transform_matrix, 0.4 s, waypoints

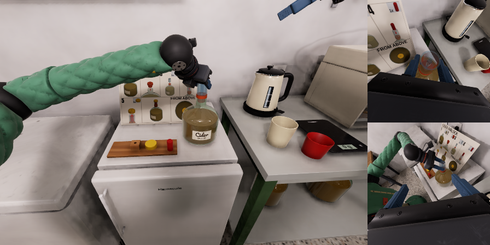R 585 -289 476, 23 77 -60, 93 -35 -9, 110. L 718 -116 251, 61 -48 -64, -61 -79 1, 44. Base. Camera 151 -9 457, 83 -5 -55, -6 -100 0
right matrix: 0.283 0.931 0.230 0.585 0.535 -0.352 0.768 -0.289 0.796 -0.094 -0.598 0.476; gripper: 0.110
left matrix: 0.506 -0.613 0.606 0.718 -0.387 -0.790 -0.476 -0.116 0.771 0.007 -0.637 0.251; gripper: 0.044
base: 0.000 0.000 0.000

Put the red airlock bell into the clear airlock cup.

right matrix: 0.282 0.931 0.230 0.585 0.536 -0.352 0.768 -0.289 0.796 -0.093 -0.598 0.476
left matrix: 0.507 -0.613 0.605 0.716 -0.386 -0.790 -0.477 -0.114 0.771 0.009 -0.637 0.254; gripper: 0.056
